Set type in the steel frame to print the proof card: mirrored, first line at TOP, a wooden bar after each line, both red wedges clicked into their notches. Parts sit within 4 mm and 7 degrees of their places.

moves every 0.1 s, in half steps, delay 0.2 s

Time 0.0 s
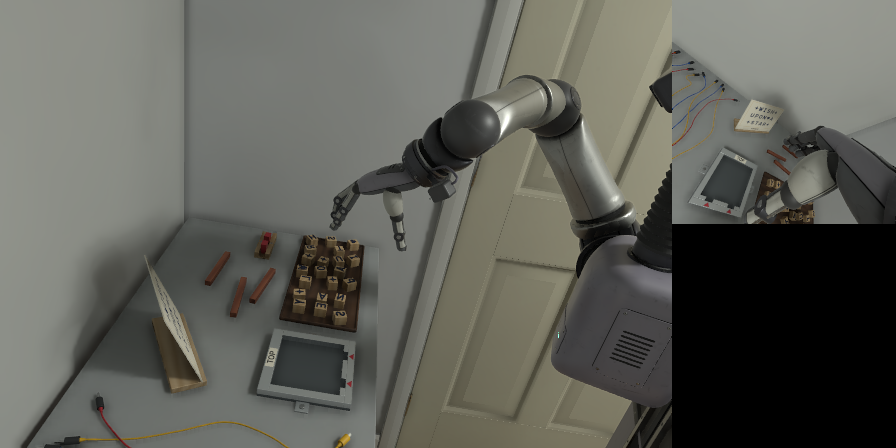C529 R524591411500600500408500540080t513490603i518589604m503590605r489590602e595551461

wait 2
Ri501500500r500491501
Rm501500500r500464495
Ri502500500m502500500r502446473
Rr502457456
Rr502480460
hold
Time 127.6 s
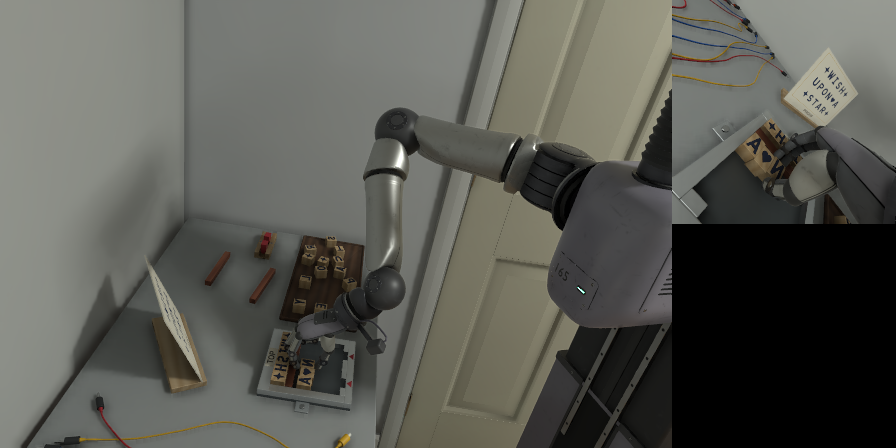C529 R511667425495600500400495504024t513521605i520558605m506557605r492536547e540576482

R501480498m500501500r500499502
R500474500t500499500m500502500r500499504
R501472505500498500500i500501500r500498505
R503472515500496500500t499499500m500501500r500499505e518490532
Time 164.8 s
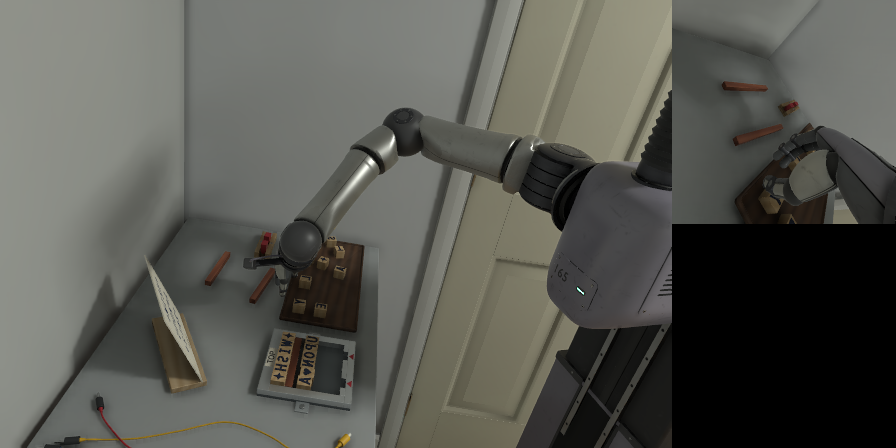C529 R495659469500600505482495598020t513523604i520556605m505556605r492534556e544578489

R487502527500452500500
R485502526501450503500
R485502526499450502500
R484504528500450500500
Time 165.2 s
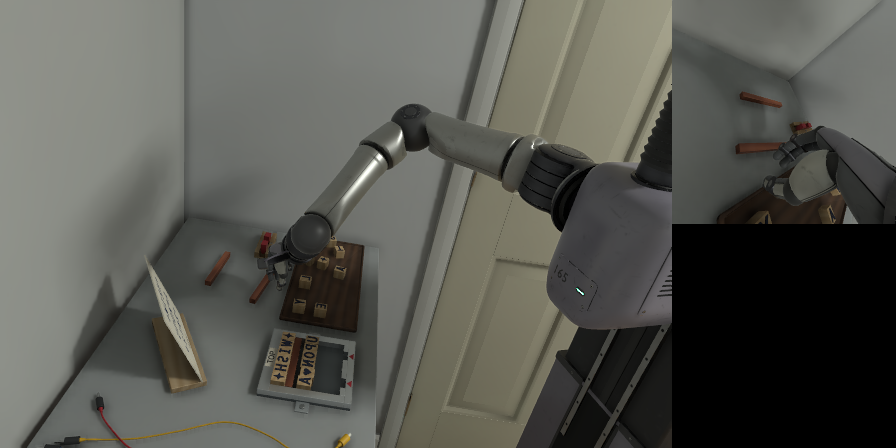C529 R492660474498600505455495589020t513523604i520556605m505556605r492534556e548577495

R485502526500452500500
R487504527500452500500
R485504526499452502500
R484504528499450502500
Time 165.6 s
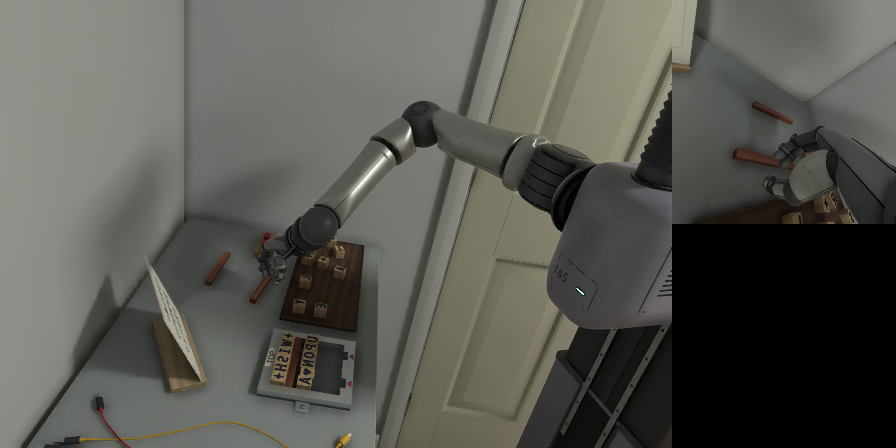C529 R489661478497600504433495574020t513523604i520556605m505556605r492534556e554577501

R485504526500450500500
R489504523502452501500
R490502517502454501500
R493500512499460502500
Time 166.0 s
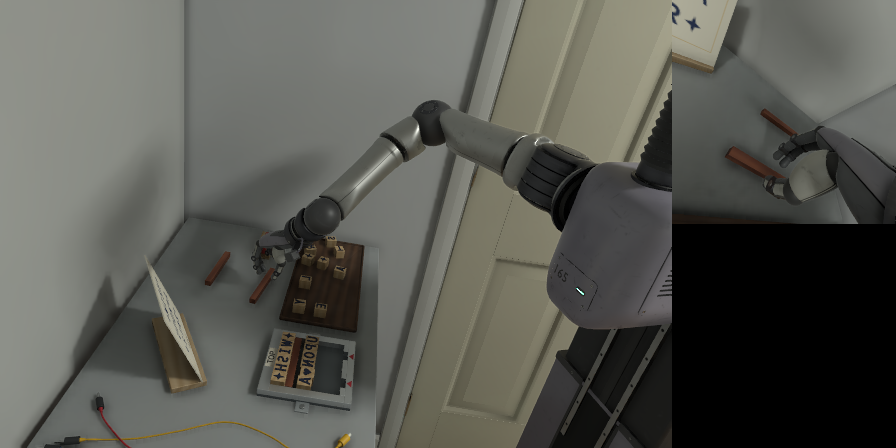C529 R486662483496600503413495549020t513523604i520556605m505556605r492534556e560577506

R495500509499468502500
R498498503500480500500
R499498502500488500500
hold
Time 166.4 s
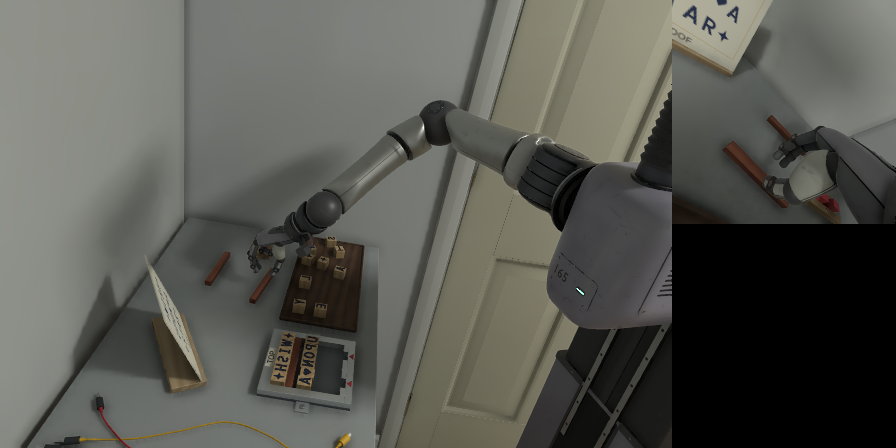C529 R484662486495600502404495528020t513523604i520556605m505556605r492534556e564577509

hold
hold
R500508500500498500500
R500518500
R500536500
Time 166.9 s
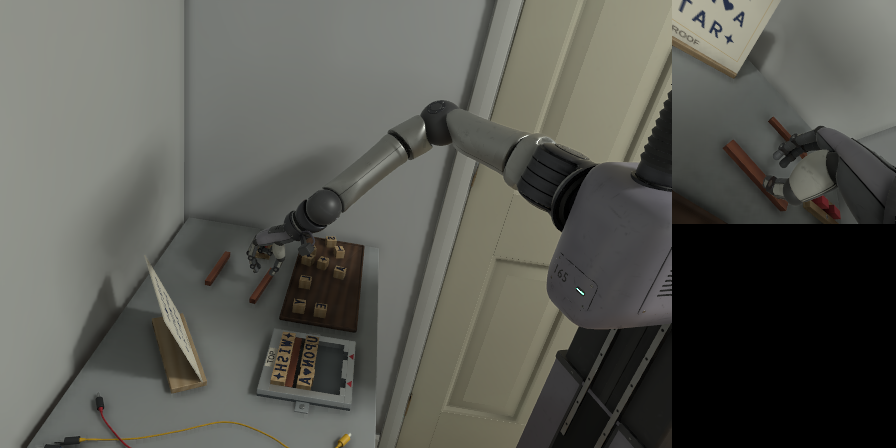C529 R484662486495600501403495524020t513523604i520556605m505556605r492534556e565577509

R499546497
R501542498
R501530498
R501514498
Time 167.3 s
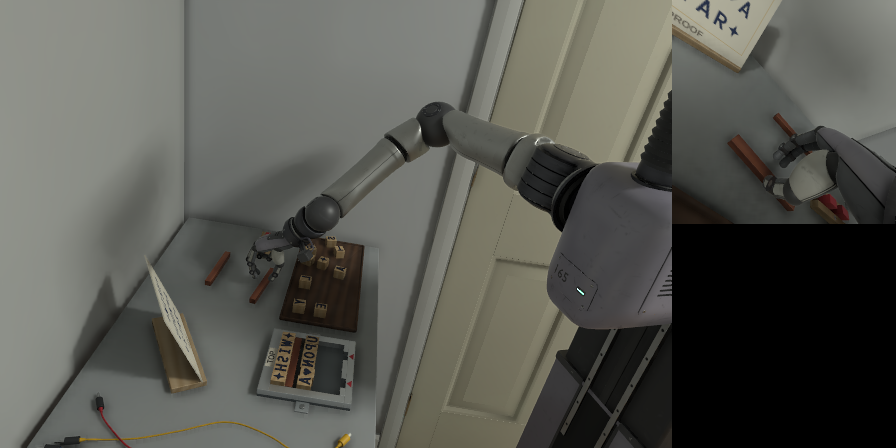C529 R484666486495600501403495523020t513523604i520556605m505556605r492534556e562578507

hold
hold
Rt500503500i500496500m500496500
Rt500504500i500495500m500495500
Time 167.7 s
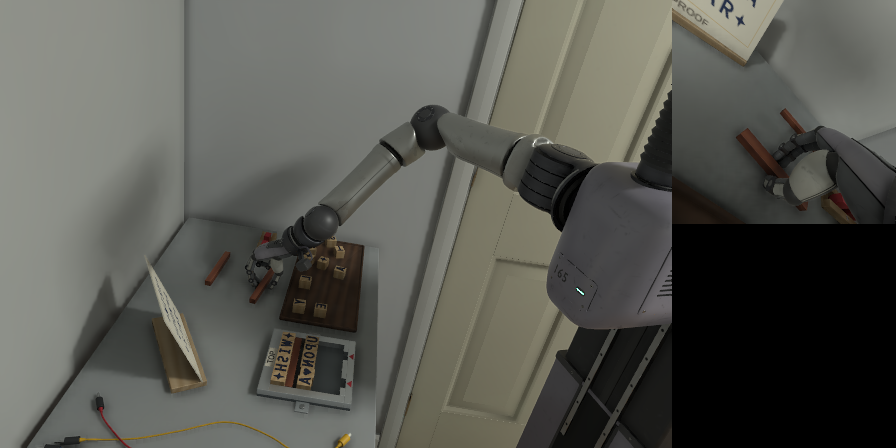C529 R484671486495600501403495523020t513523604i520556605m505556605r492534556e560579506

Ri500495500m500495500
Rt500503500i500495500m500495500
Rt500503500i500495500m500495500
Rt500499500i500495500m500495500
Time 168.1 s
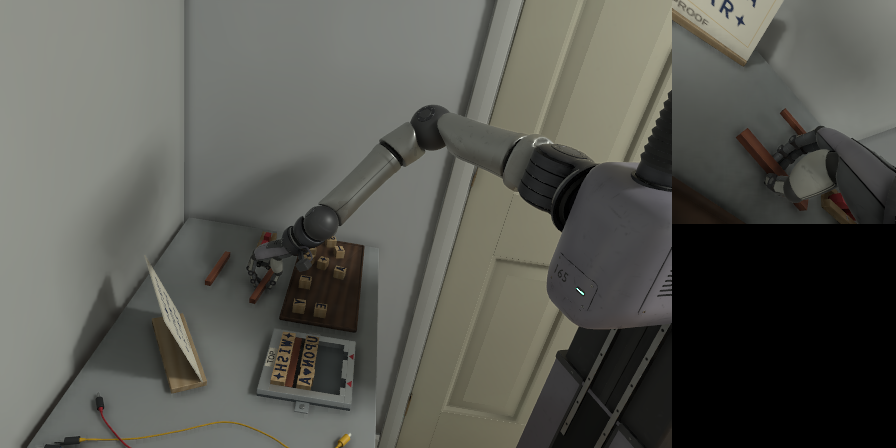C529 R484671486495600501403495523012t513526604i520551605m505551605r492534556e560579506

Rt500503499i499499499m500499499r500500499
Rt501508497i499498498m500498498r500500497
R501498498t501510497
R501492498i499497499m500497499
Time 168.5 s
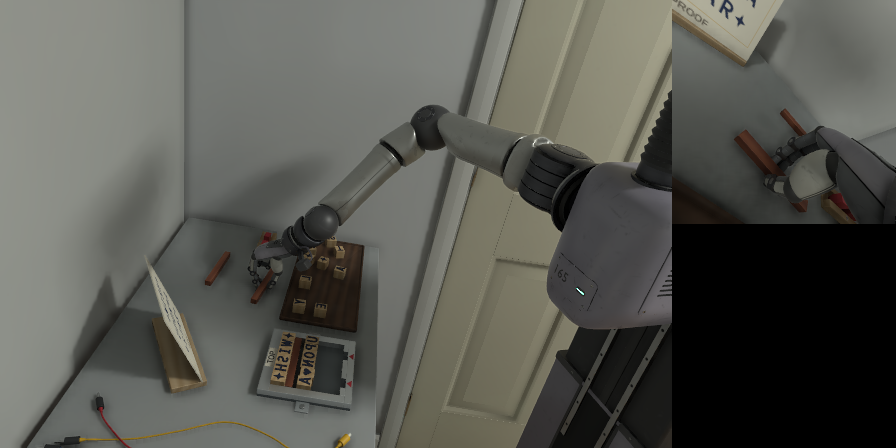C529 R484671486495600501403495523010t513525604i520548605m505548605r492534555e560579506

R501482498i499496499r500500498
R501466498m499496498r500500498
R501454498t500507499r500500498
R504450493500498500500
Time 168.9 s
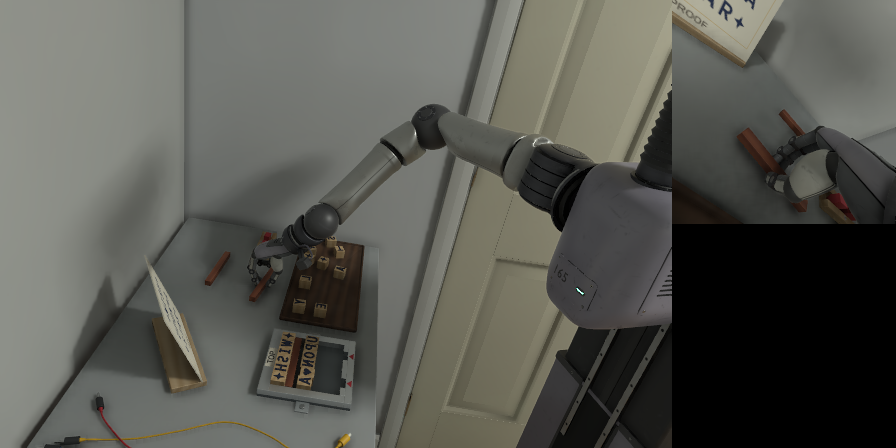C529 R484670486495600501403495523009t513527604i520549605m506549605r492534552e560579506

R510456487m500497499r500500498
R520466470500496500500
R529476454500494500500
R544482433500494500500r500501498
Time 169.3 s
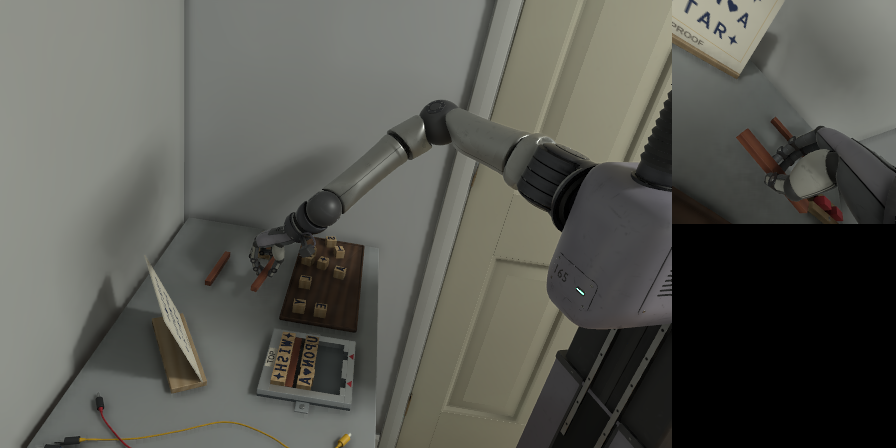C529 R484663485495600501403495523009t513527604i519549605m505549605r492534551e564577509

R553484418500494500500
R561486404500494500500
R564488399500492500500
R568492396i500496499r500501499
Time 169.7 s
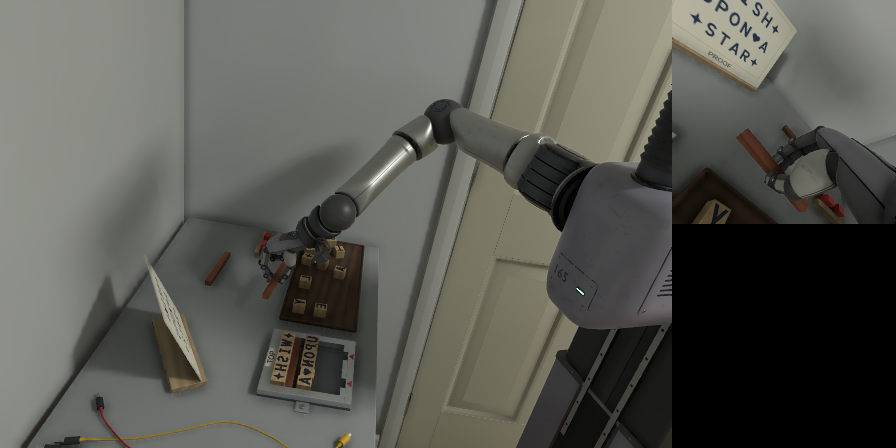C529 R492659474495600501402495519009t513527604i519549605m505549605r492535548e567577510

R568496396500494500500
R568502396500494500500
R568504396500492500500
R568510396
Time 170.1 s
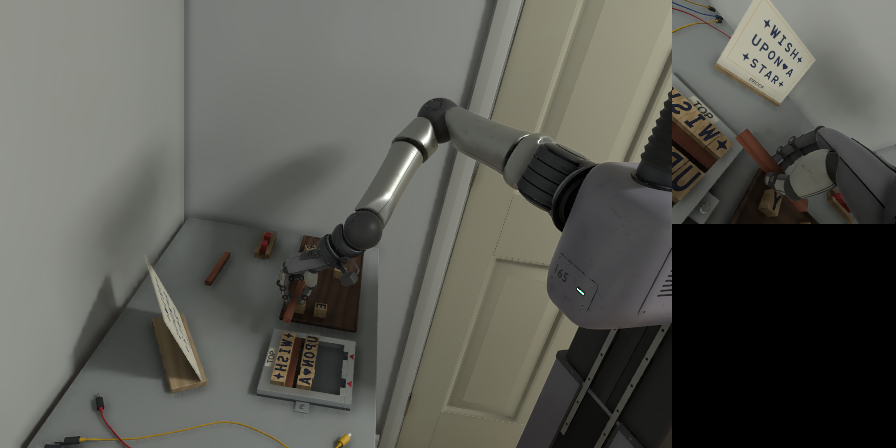C529 R503658456494600501401494516009t513527604i520549605m505549605r492536547e563576508

R567512398501494498500
R559514407499494497500
R552514419498492499500
R540512440
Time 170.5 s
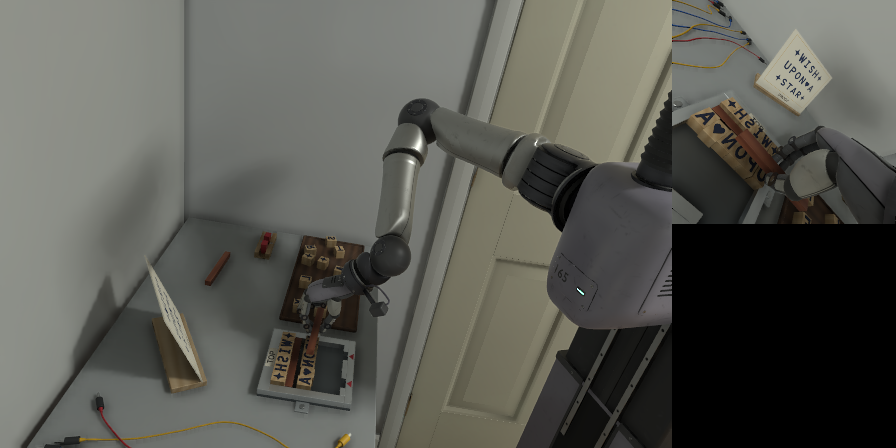C529 R513659441494600501401494512009t513527604i520549605m505549605r492536547e552575499

R530508457500494500500e489536480
R518504473
R511502485
hold
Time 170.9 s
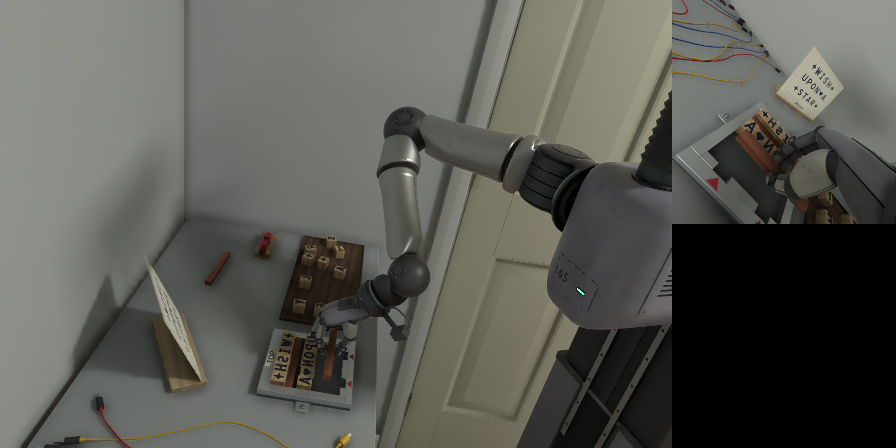C529 R521662428495600500400495508009t513527604i520549605m505549605r492536547e545578490

hold
hold
hold
R500506500504500500500
R498514503512500500500
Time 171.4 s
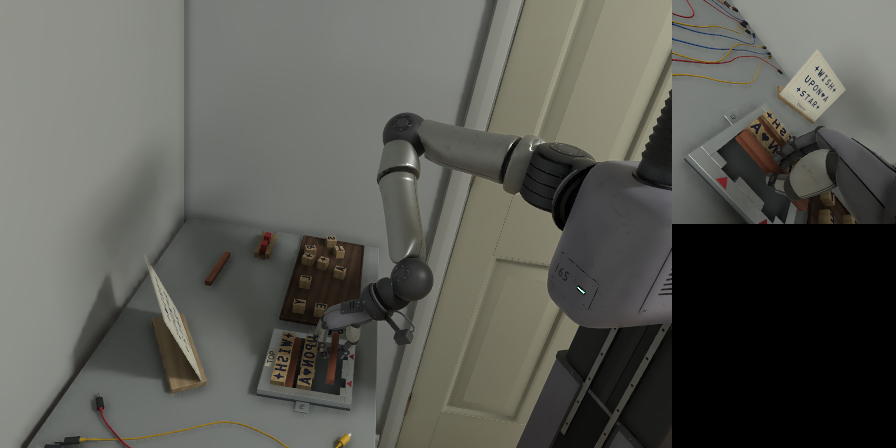C529 R522662427495600500400495508009t513527604i520549605m505549605r492536547e545580490

R499524502512500500500
R500526500510500499500
R500522496
R500514493
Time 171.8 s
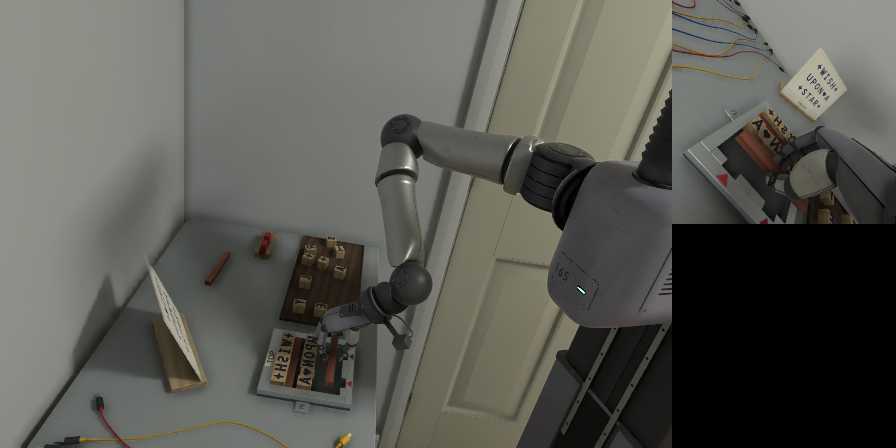C529 R521663428495600504400495507009t513527604i520549605m505549605r492536547e544581488

R501508494497500501500
R502506497492500502500
R502508501490500501500
R501510503490500501500
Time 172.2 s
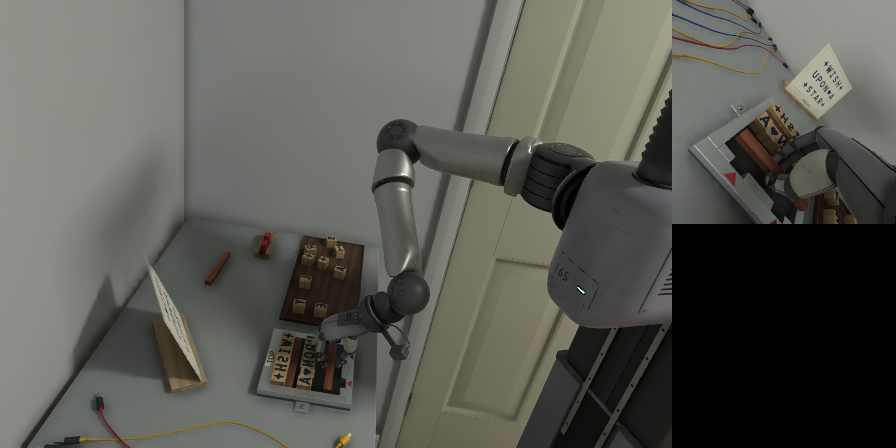C529 R521667427495600507400495507009t513527604i520549605m505549605r492536547e542583485

R502510501493500500500
R502508501t500506498i499497499m500498499
R500508500t500502500i500499500m500499500
R501508498t500499500i500501500m500501500
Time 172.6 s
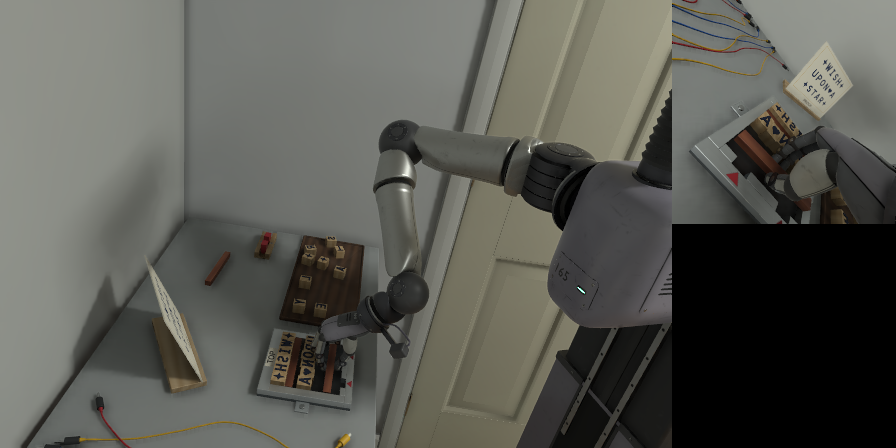C529 R521669427495600502400495508009t513527604i520549605m505549605r492536547e544583487

R501504498t500498500i500502500m500502500
R501498498501500503500t501500500i500501500m500501500
R501488498503500515500t500499500i500501500m500501500
R502480497503500530500t500496500i500504500m500504500
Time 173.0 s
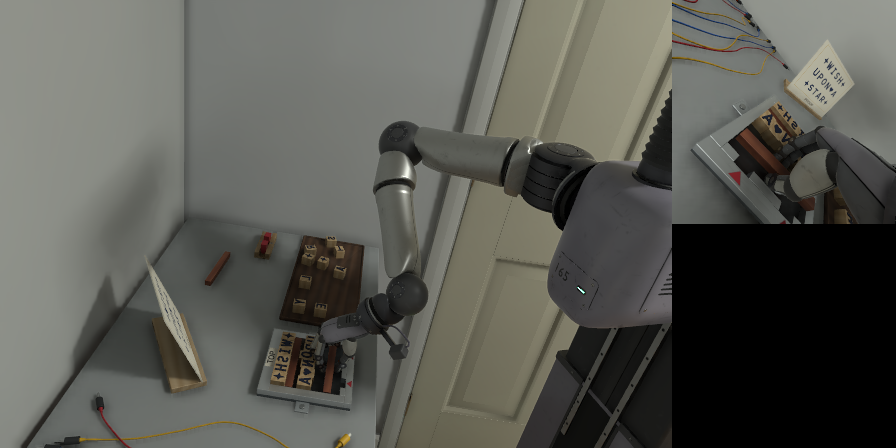C529 R521670427495600500400495508012t512526604i520550605m505550605r492536547e544584487

R503480495502498540500t500492500i500509500m500509500r500499504
R503484495502500543500t500497500i500504500m500504500r500498505e495530485
R502490497501500533500t500493500i500509500m500509500r500498505
R497496498501500522500t500498500i500503500m500503500r500499505
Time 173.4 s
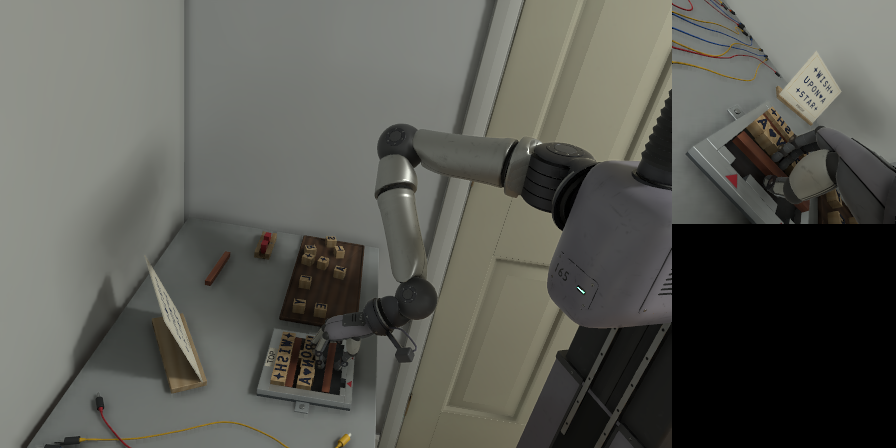C529 R521667427481598502402481507020t513522605i520554605m505555605r492535548e543585486

R486498501t500493500i500508500m500508500
R474500501t500498500i500502500m500502500
R465500500t500493500i500507500m500507500
R462500501t500497500i500502500m500502500
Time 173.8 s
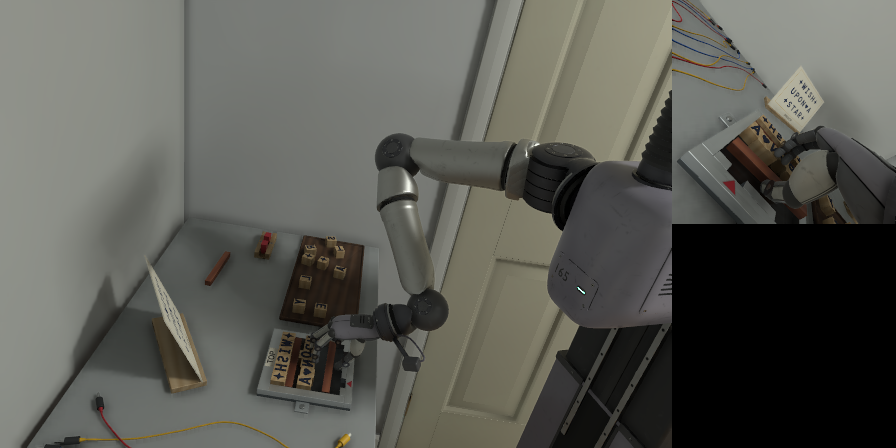C529 R520666427466594502406466507032t513517605i520562606m505562605r492533554e543589484

R464502502t500493500i500507500m500507500
R467500501t500497500i500503500m500503500
R472500500t500493500i500507500m500507500
R479500500
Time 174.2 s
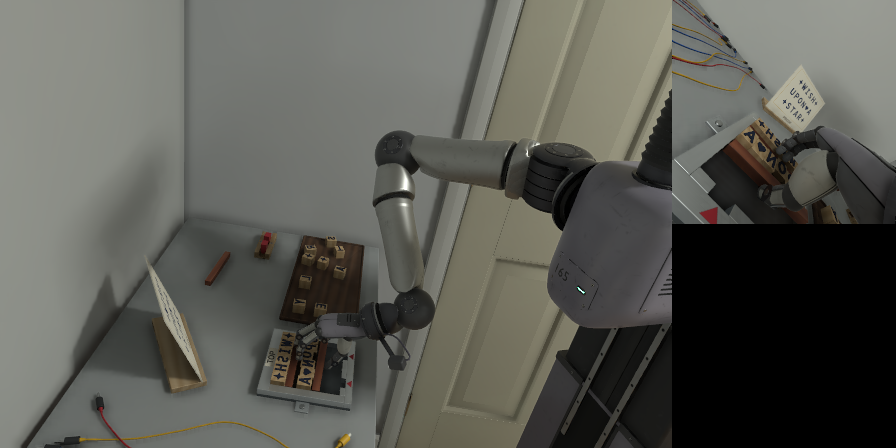C529 R514666427466594503406466507041t512512605i520566606m505566605r492534555e542587484

hold
hold
R505500499
R511498497
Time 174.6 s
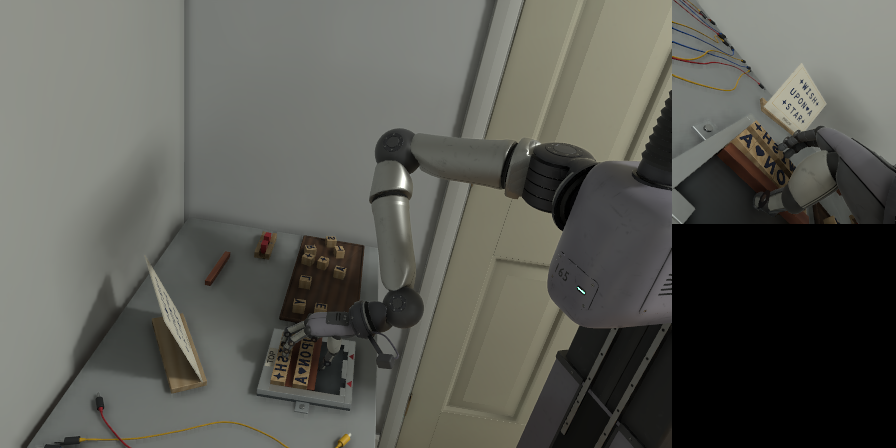C529 R509667428466594503406466507056t512504605i520573606m505573605r492534555e542587484

R513494498
R508488498
R503482499
R501478498
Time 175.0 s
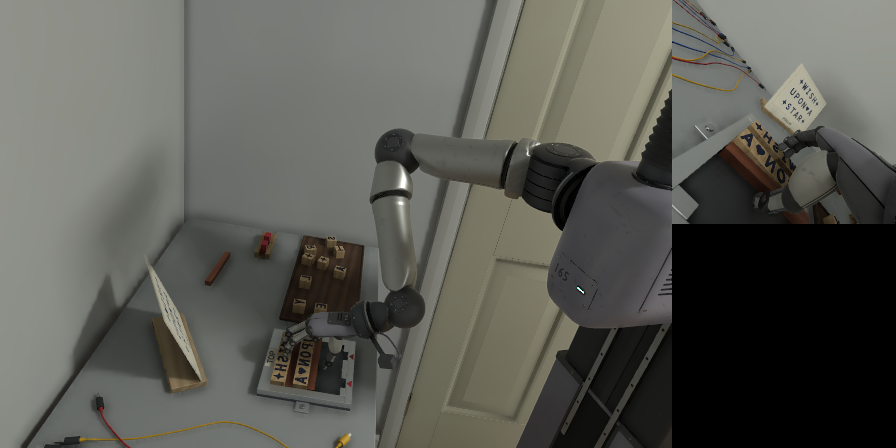C529 R510667428466594502406466507057t512504605i520574606m505574605r492534555e542587484

R501482498
hold
hold
hold
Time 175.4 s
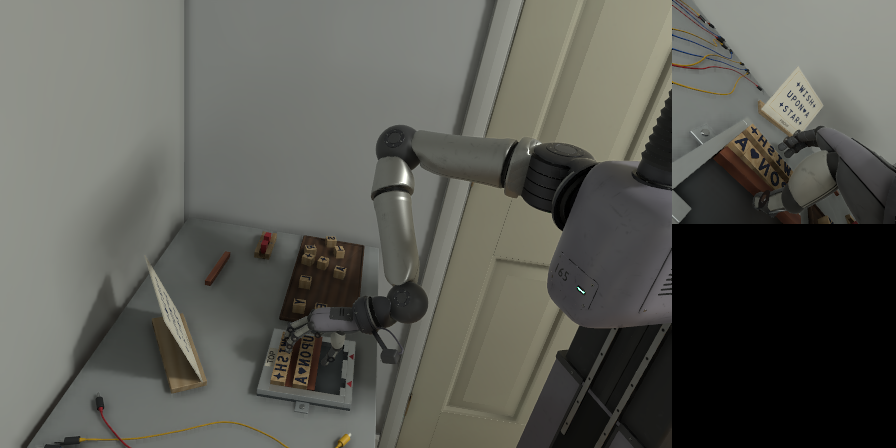C529 R511663428466594502406466507057t512504605i520574606m505574605r492534555e542585485

R498490503t500504500i500497500m500496500
R494484510499500497500t500512500i500489500m500488500
R482482527499502495500m500488500
R469484545500502493500t500511500i500489500m500488500
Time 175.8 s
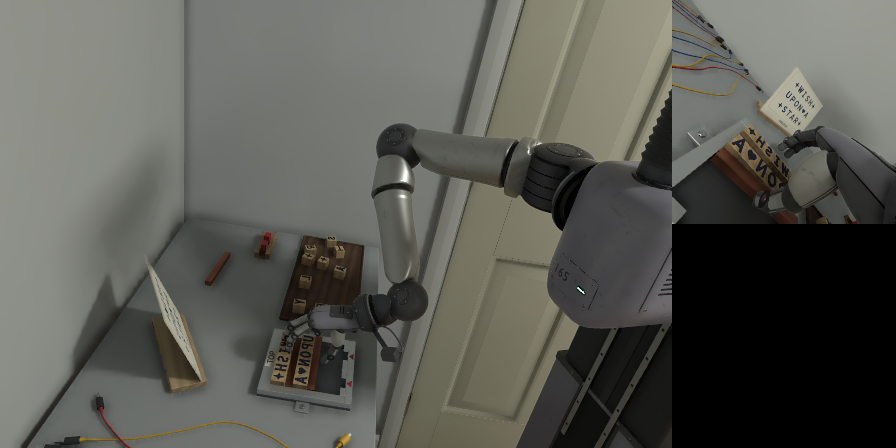C529 R510663428466594503406466507053t512506605i520572606m505572605r492534555e543585485

R454486566501502491500t500510500m500495500e541474561
R445486581499504490500t500503500i500493500m500494500e551478567
R438486594499504490500t500504500
R432486599499504490500t500502499i499497499m500498499
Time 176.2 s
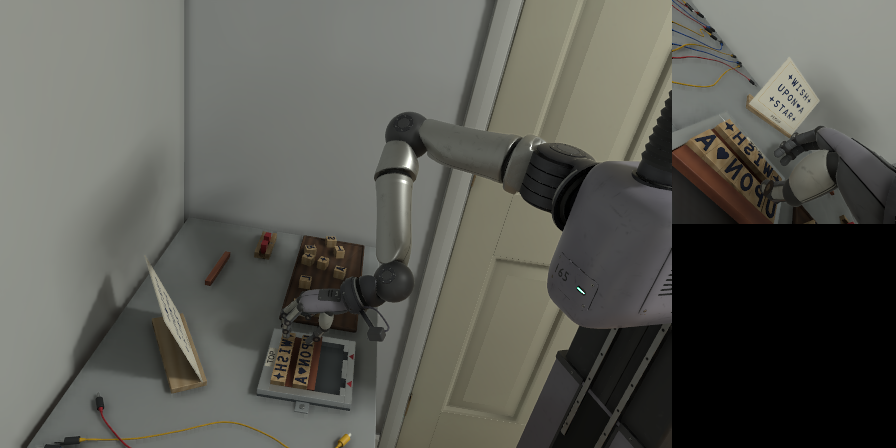C529 R505660436470595503405470508027t512519605i520560606m505559606r492534555e547580492

R431488601499502490500t501508499i499496499m500496499r500500499
R430490603499502490500t500502500i500499500m500499500r500500501
R430494603501502491500m500500501
R429494602500502493500i500501500r500500501
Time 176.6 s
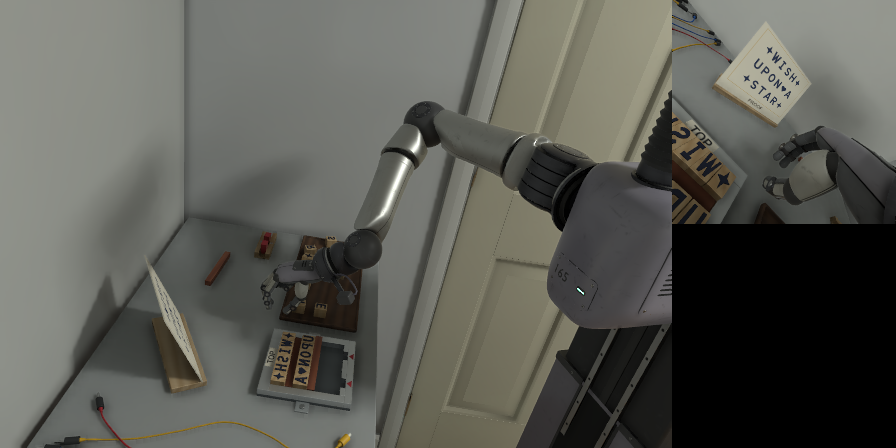C529 R495658451476597502404476510020t513523604i520555605m505556605r492534555e556577503

R430498603500504493500i500501500m500501500
R430500603498504492500e502496504
R430506603499504490500e489498491
R430508603499502490500e475496479
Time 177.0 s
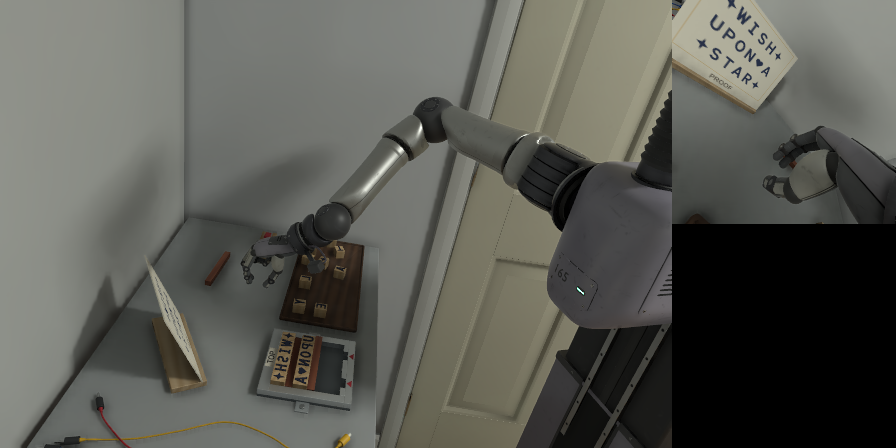C529 R481658472482598502402482512019t513523605i520555605m505555605r492534556e560575506

R431512601499502490500
R434512596501502491500
R447506575501502494500
R463508550500502496500e437478426
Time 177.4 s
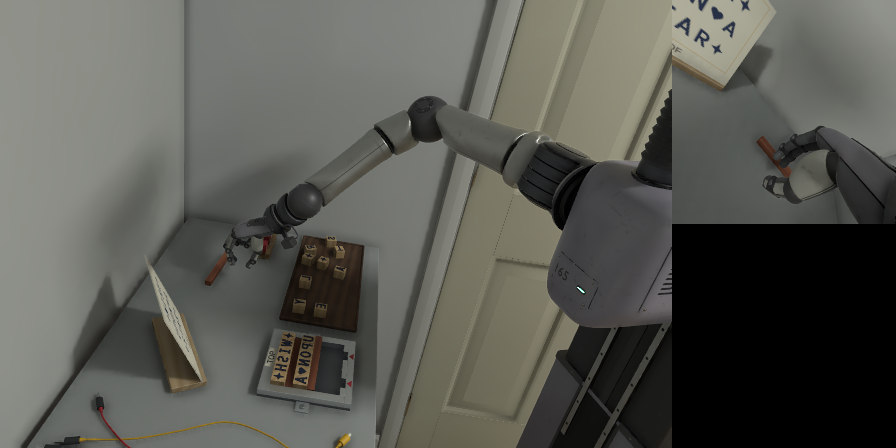C529 R470661490489599501401489513020t513523605i520556605m505556605r492534556e557574503

R475504534499502497500e430472406
R477496535500504500500e431480392
R473486535502504501500
R474490533501502498500
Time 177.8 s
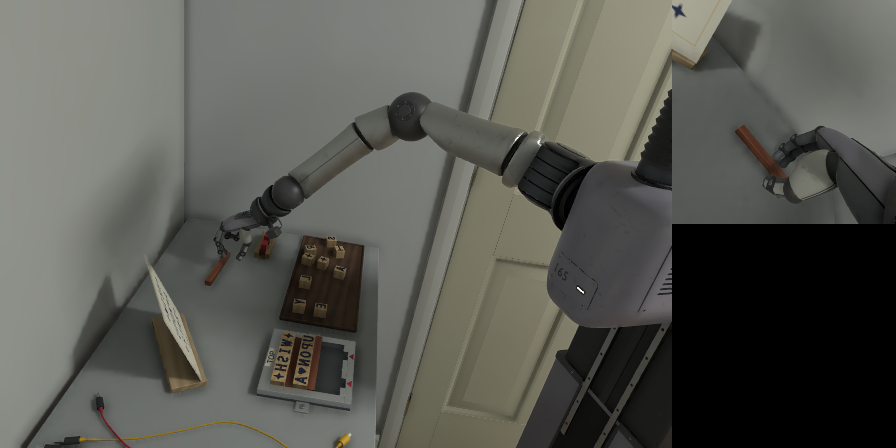C529 R464663499493600500401493514020t513523605i520556605m505556605r492534556e546571491

R479496527500502496500
R487500518
R494502510500502496500
hold
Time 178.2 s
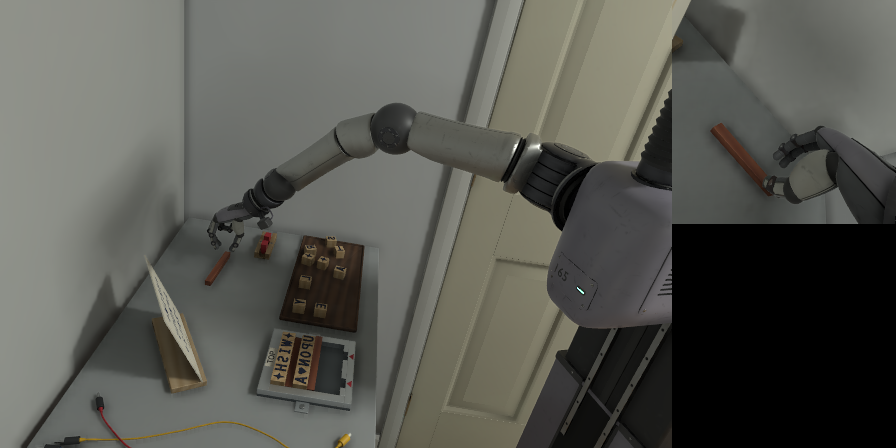C529 R459662504493600501401493515020t513523605i520556605m505556605r492534556e538573476

R501498503
hold
hold
R503498499
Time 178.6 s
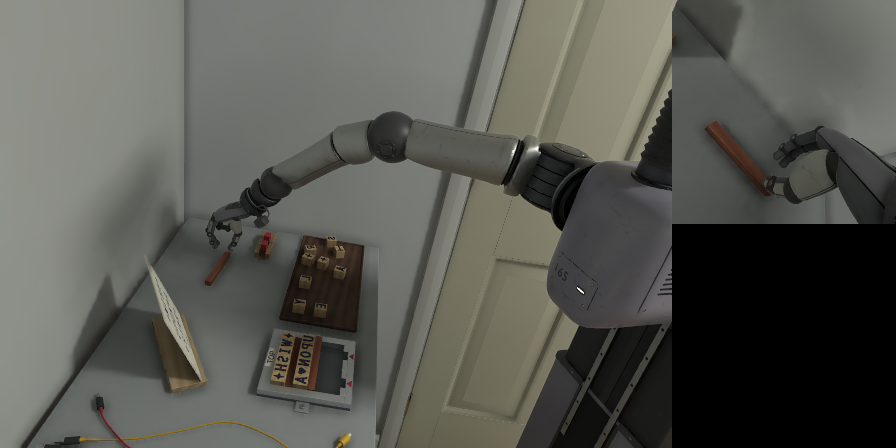C529 R459662505495600501401495516020t513523605i520556605m505556605r492534556e537576474

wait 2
R504506498
R505516499
R504534500
R504544500
R503542499
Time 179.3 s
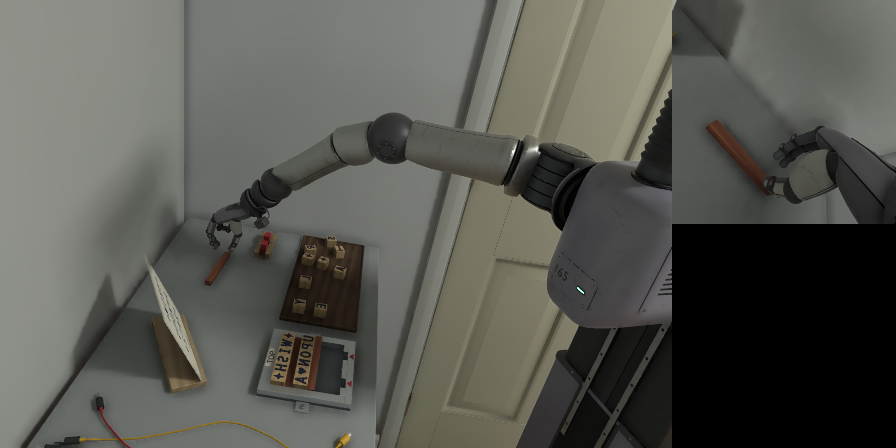C529 R459663505495600501401495516020t513523605i520556605m505556605r492534556e537577474

R503528499
R503514499
hold
hold
